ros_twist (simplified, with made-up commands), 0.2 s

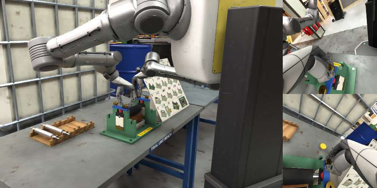R 669 -4 179, -1 1 -100, 99 13 -1, 17, tips 16 34 134, 26 67 136, 6 67 135, -11 46 60. L 509 134 178, 1 1 -100, 22 98 1, 17, tips 16 -34 133, 26 -66 135, 7 -67 134, -11 -46 61. Base. Camera -534 568 539, 87 -43 -26, -44 -90 2

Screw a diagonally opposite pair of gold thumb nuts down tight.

right_twist: {linear: {x: 0.001, y: 0.002, z: -0.001}, angular: {x: 0.00, y: -0.01, z: -0.26}}
right_gripper: {position: 0.002}
right_thumb: {thumb_x: 0.000, thumb_y: 0.000, thumb_z: 0.000}
right_index: {index_x: 0.000, index_y: 0.000, index_z: 0.000}
right_middle: {middle_x: 0.000, middle_y: 0.000, middle_z: 0.000}
right_ring: {ring_x: 0.000, ring_y: 0.000, ring_z: 0.000}
left_twist: {linear: {x: 0.000, y: -0.003, z: 0.005}, angular: {x: -0.02, y: 0.02, z: -0.27}}
left_gripper: {position: 0.002}
left_thumb: {thumb_x: -0.005, thumb_y: 0.008, thumb_z: 0.000}
left_index: {index_x: 0.000, index_y: 0.000, index_z: 0.000}
left_middle: {middle_x: 0.000, middle_y: 0.000, middle_z: 0.000}
left_ring: {ring_x: 0.000, ring_y: 0.000, ring_z: 0.000}
cmd_vel: {linear: {x: 0.000, y: 0.000}, angular: {z: 0.00}}
